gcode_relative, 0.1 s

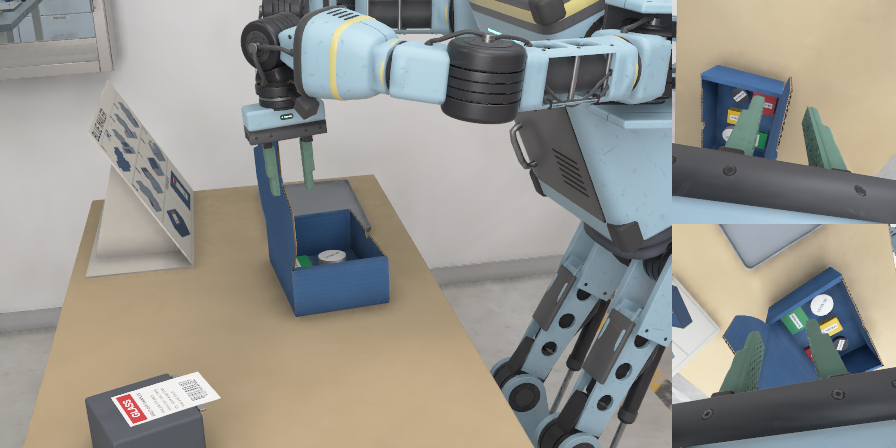R 495 -152 1032, 3 4 -100, -93 37 -1, 43. L 562 163 1040, -5 1 -100, 100 0 -5, 39. Base. Camera 809 1463 1487, -22 -91 -36, -97 25 -5

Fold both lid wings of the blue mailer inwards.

T1 G91 G1 X17.3 Y-1.6 Z2.0 A-0.4 B0.9 C4.4 S42.6
T2 G91 G1 X1.5 Y-1.4 Z-0.1
